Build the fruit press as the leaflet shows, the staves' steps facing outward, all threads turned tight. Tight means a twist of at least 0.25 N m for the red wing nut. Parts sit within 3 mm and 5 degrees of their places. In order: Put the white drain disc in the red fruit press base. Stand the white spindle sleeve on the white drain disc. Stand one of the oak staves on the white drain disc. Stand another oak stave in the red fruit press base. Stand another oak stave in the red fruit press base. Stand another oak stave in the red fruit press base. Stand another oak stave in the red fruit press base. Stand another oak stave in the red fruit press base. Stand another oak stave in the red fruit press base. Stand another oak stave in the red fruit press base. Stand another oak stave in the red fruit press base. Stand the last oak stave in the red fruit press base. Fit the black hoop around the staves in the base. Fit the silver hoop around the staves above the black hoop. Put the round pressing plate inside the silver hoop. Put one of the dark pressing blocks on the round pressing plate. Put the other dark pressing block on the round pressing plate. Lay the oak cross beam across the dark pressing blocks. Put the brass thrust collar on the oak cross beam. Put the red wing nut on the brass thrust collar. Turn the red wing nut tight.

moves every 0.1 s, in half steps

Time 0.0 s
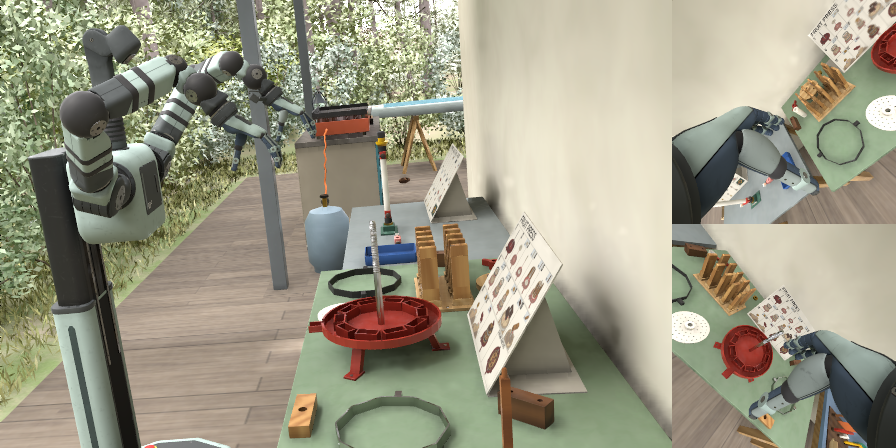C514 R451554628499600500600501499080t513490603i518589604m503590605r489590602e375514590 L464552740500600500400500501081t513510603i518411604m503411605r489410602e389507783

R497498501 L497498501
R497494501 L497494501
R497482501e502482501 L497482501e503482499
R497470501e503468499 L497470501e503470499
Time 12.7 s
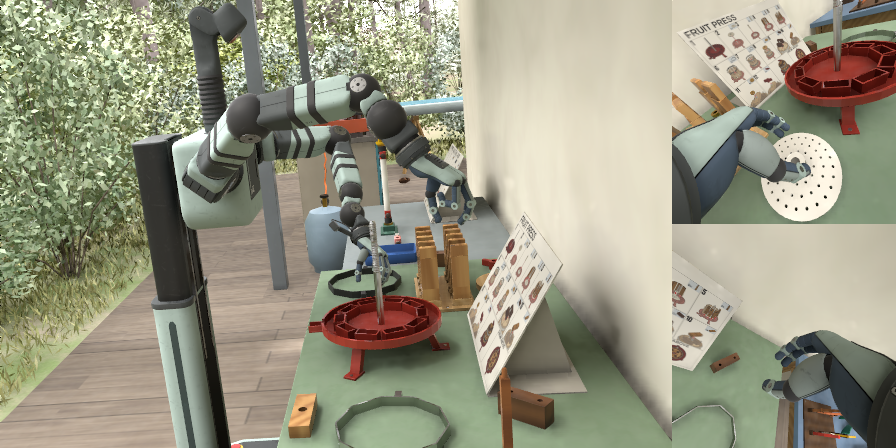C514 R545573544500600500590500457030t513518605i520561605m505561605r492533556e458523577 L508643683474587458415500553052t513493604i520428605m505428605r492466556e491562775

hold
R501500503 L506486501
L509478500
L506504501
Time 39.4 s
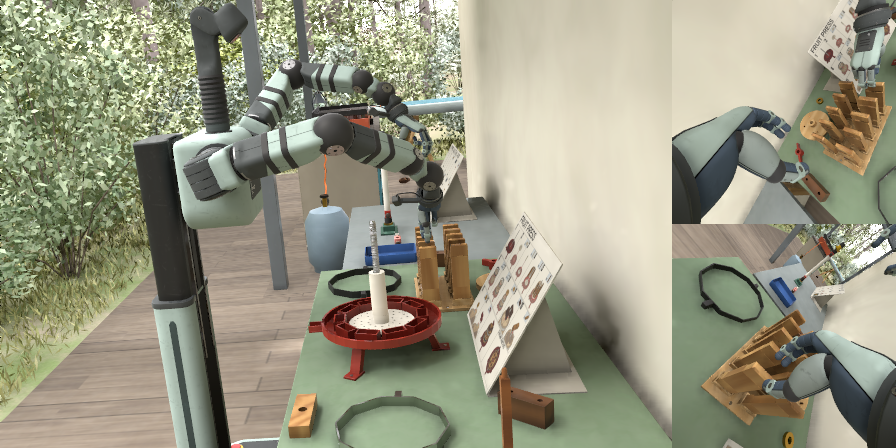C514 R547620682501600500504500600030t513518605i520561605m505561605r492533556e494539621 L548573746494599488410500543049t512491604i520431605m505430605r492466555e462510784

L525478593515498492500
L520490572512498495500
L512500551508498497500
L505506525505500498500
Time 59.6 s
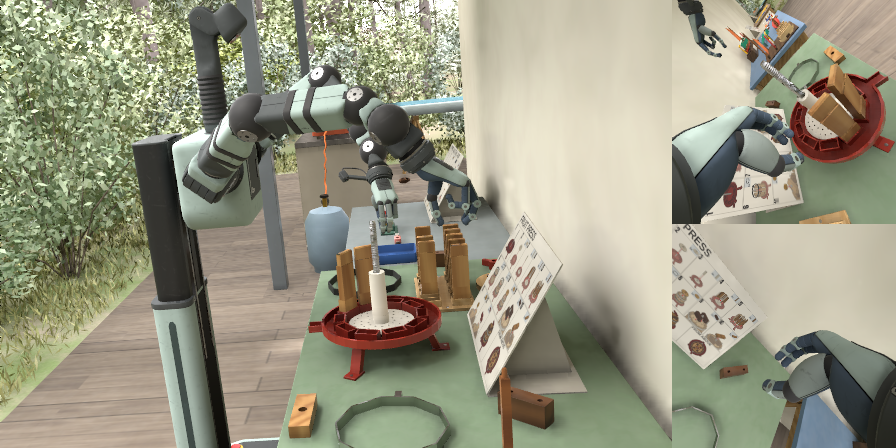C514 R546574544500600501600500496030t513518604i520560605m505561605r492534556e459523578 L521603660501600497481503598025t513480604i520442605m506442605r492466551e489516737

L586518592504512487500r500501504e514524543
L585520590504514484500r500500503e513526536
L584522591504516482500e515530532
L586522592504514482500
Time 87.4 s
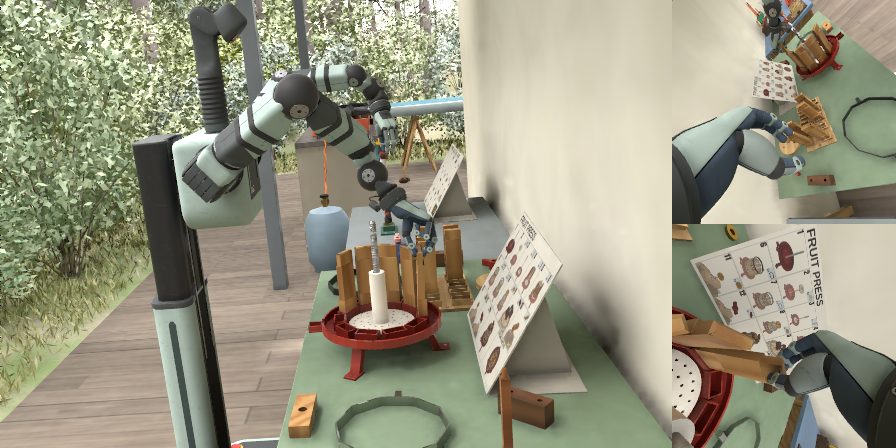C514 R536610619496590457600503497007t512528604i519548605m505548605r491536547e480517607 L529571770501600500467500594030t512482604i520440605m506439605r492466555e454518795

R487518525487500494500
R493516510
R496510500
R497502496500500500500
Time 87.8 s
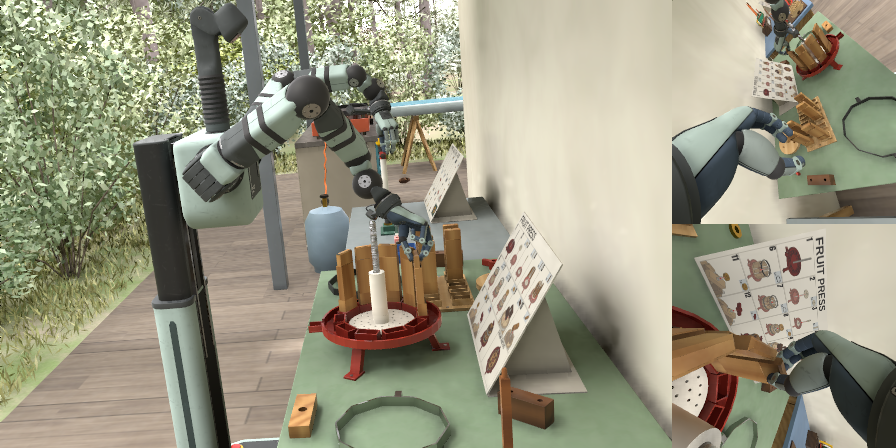C514 R535613622498588452600501497007t512528604i519548605m505548605r491536547e483518614 L529571770501600500467500594030t512482604i520440605m506439605r492466555e454518796

hold
hold
hold
hold
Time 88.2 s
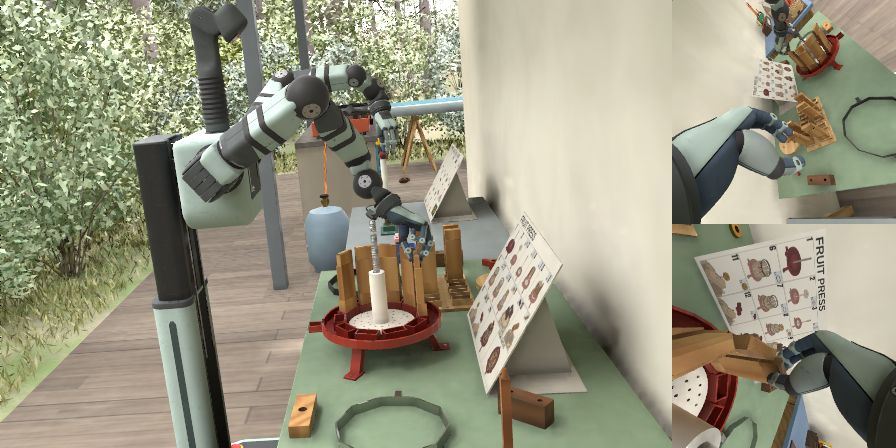C514 R535613622498588452600501497007t512528604i519548605m505548605r491536547e484518614 L529571770501600500467500594030t512482604i520440605m506439605r492466555e454518796

hold
R499500497
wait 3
Rt500509498i500496499m500496499
R496496498t499500500i500499500m500499500
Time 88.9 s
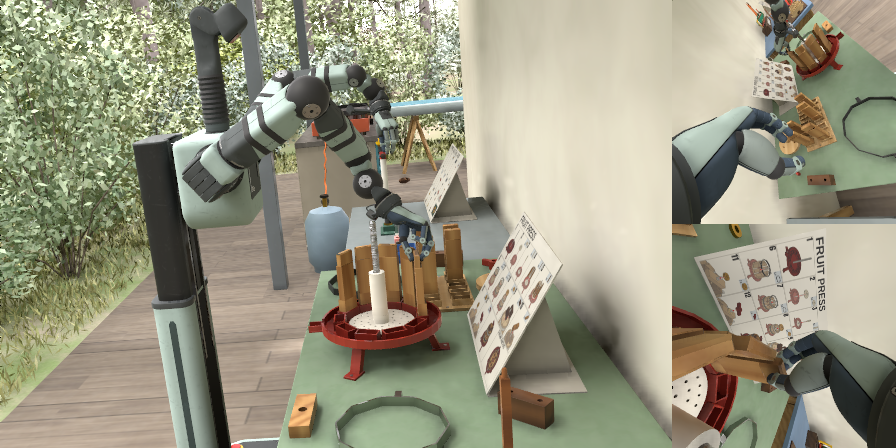C514 R535613622498588452600501497007t512528605i519548605m505548605r491536547e484518614 L529571770501600500467500594030t512482604i520440605m506439605r492466555e454518796

R496480498t500499500i500501500m500501500
R498462499
R498452508500498500500t500500499i500501499m500501499e482478491
R499454520500492500500t500499500i500501500m500501500
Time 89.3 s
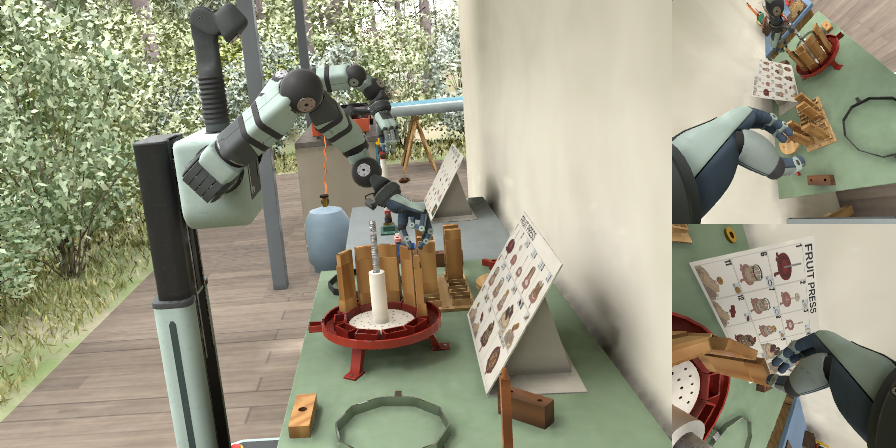C514 R535606624499588452600501499010t512526604i519549605m505549605r491536547e481515613 L529571770501600500467500594030t512482604i520440605m506439605r492466555e454518796

R503472548503482499500t500496500i500506500m500506500r500499503
R508492578504468500500t501493500i500509500m500510500r501498505
R512508600508454502500t501493500i500510500m500510500r501498505
R512514609508446502500r500499505
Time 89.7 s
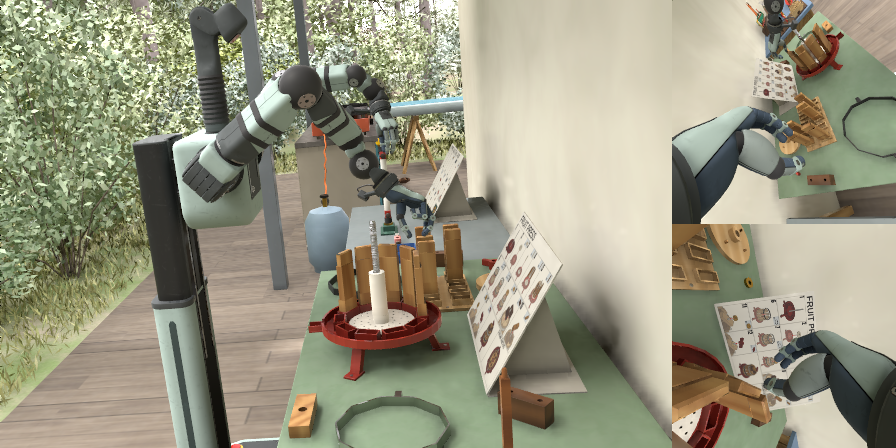C514 R538605642511590457597501526026t513520604i519559605m505559605r492534552e480513616 L529571770501600500467500594030t512482604i520440605m506439605r492466555e454518795

R510516606510440503500r500499504
R509514598510438503500
R510516592509438504500e518534482
R511516590509438504500
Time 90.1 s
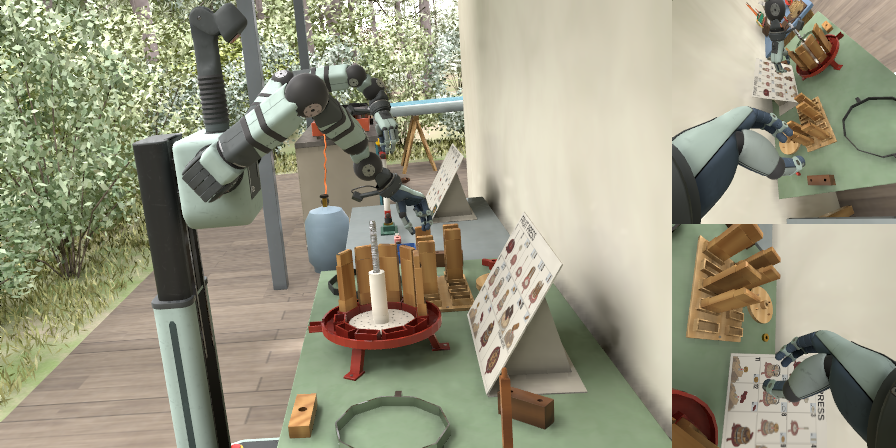C514 R541608664524592471575501566030t513518605i519561605m505561605r492534555e483517615 L529571770501600500467500594030t512482604i520440605m506439605r492466555e454518795

R512518591508438506500
R513518594507438508500
R513520598507438508500
R514520601505440507500
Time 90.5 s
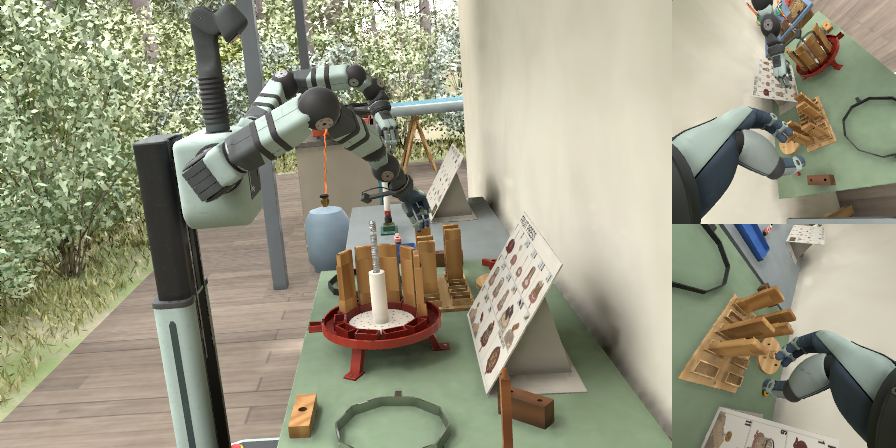C514 R544613686528595488538501593030t513518605i519561605m505561605r492534555e488525619 L529571770501600500467500594030t512482604i520440605m506439605r492466555e454518796

R513524598505446507500
R512526593504454506500
R508524573502468505500
R504520549501480503500
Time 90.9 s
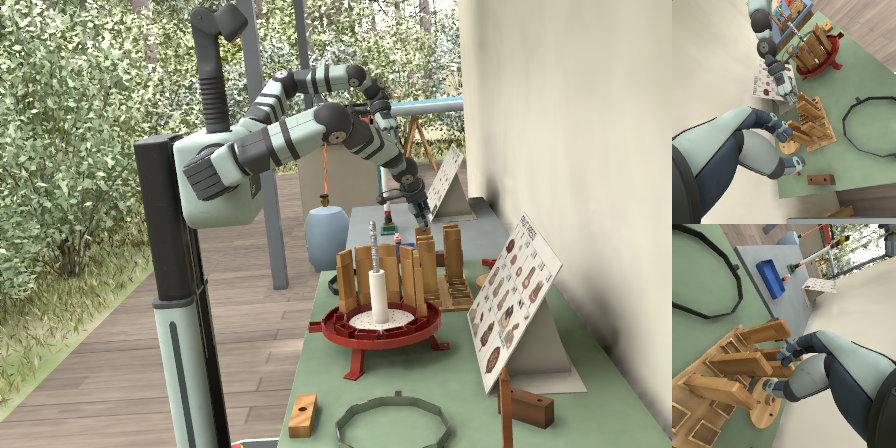C514 R547619705526597497509500600030t513518605i519561605m505561605r492534555e494535633 L529571770501600500467500594030t512482604i520440605m506439605r492466555e454518796

R502518523502490501500
R499514506502496501500
R498508499
hold
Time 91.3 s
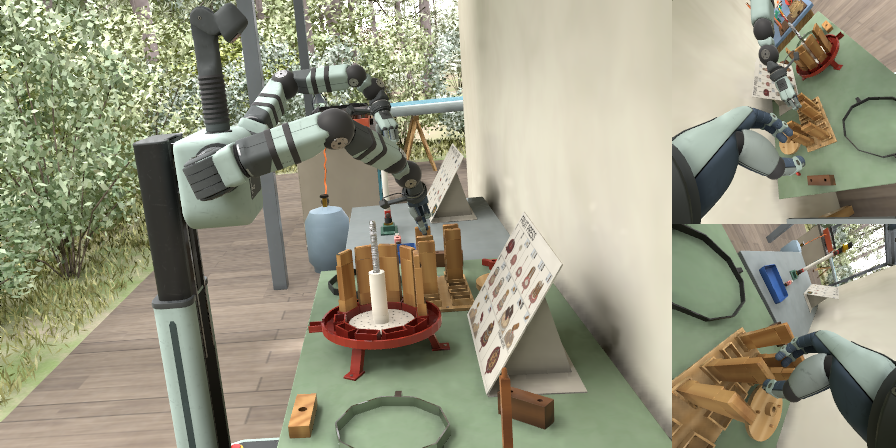C514 R547621707525597499505500600030t513518605i519561605m505561605r492534555e495538637 L529571770501600500467500594030t512482604i520440605m506439605r492466555e454518796

hold
hold
hold
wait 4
R497496496
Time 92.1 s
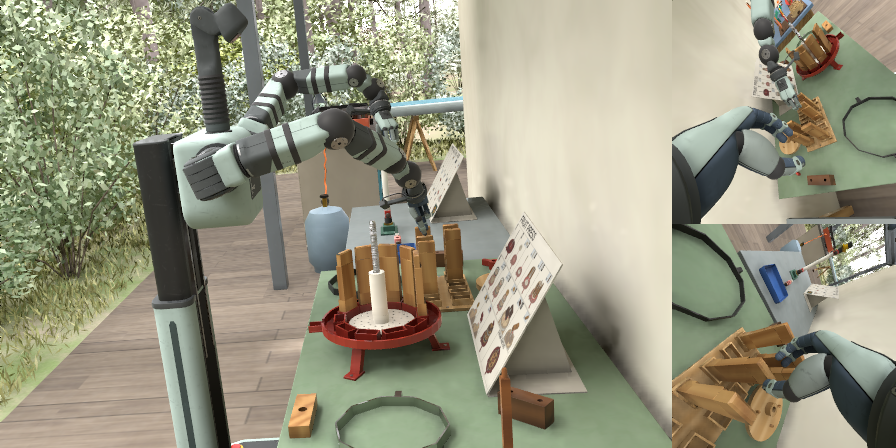C514 R547621707525597499505500600030t513518605i519561605m505561605r492534555e495538637 L529571770501600500467500594030t512482604i520440605m506439605r492466555e454518796

hold
hold
hold
R498514499t500504500i501497500m500497500
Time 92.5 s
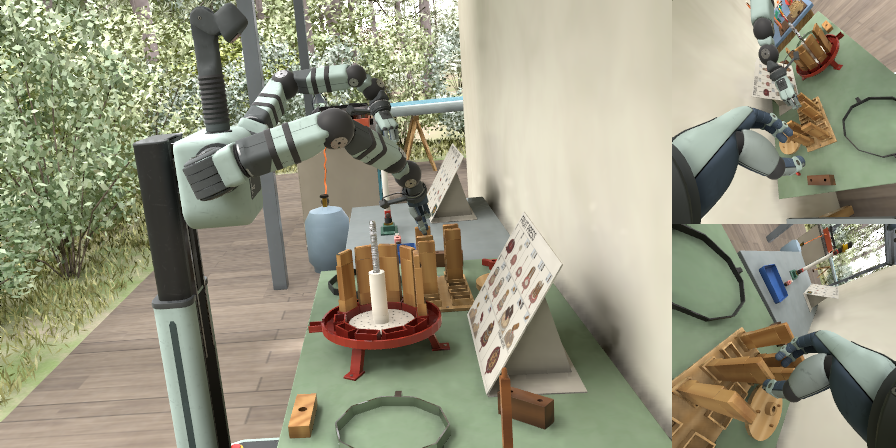C514 R547621707526597499505500600030t513518605i519560605m505561605r492534555e495538636 L529571770501600500467500594030t512482604i520440605m506439605r492466555e454518796

R500528500500498500500t500506500i501496500m500495500e506530505
R499532502i500496500e507534508
R498526499t500505500i500496500m500495500
R496514498t500504500i500496500m500495500
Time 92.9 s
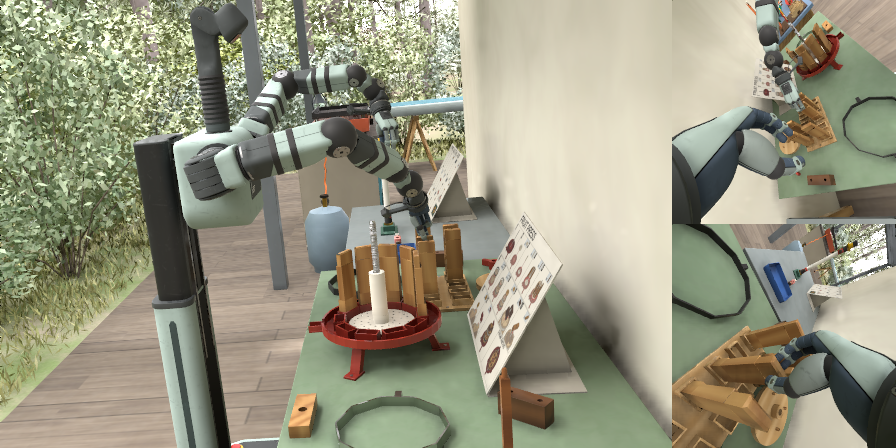C514 R547628708525597499504500600017t513525605i520555605m505555605r492534555e496543637 L529571770501600500467500594030t512482604i520440605m506439605r492466555e454518796

Rt500504500i500496500m500495500
Rt500504500i500495500m500495500
Rt500504500i500495500m500495500
Ri500495500m500495500
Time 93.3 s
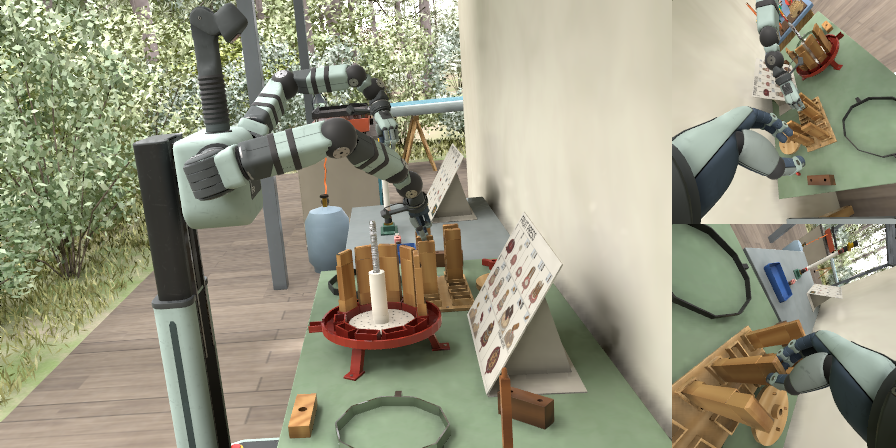C514 R547628708525597499504500600010t513528605i520550605m505550606r492534555e496544637 L529571770501600500467500594030t512482604i520440605m506439605r492466555e454518796

Rt500500499i500495500m500500499
Rt500505498i499499499m500498498
Rt501513496i499497498m500495497r500501499
Rt502519494i498494497m500492497r500500497
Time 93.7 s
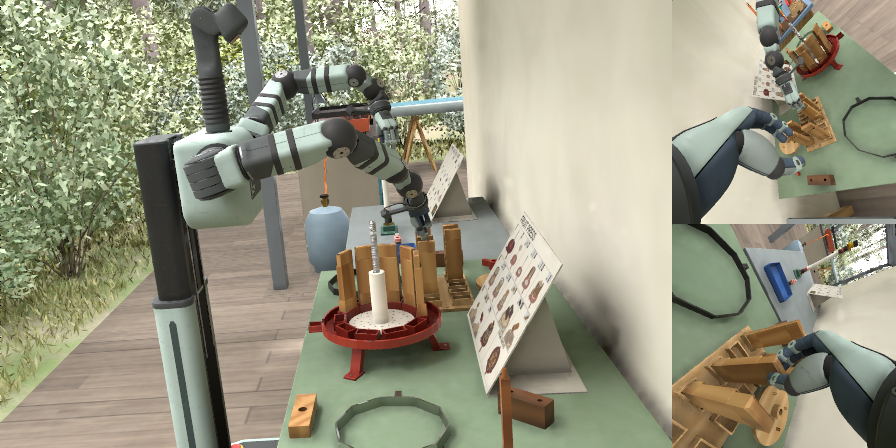C514 R547628708525597499504500600008t513529604i520549605m505549605r492534555e496544637 L529571770501600500467500594030t512482604i520440605m506439605r492466555e454518796

Rt502519493i499492497m500491496
Rt501517494r500500498
Rm499491496r500500498
R499496497i498492497r500500498
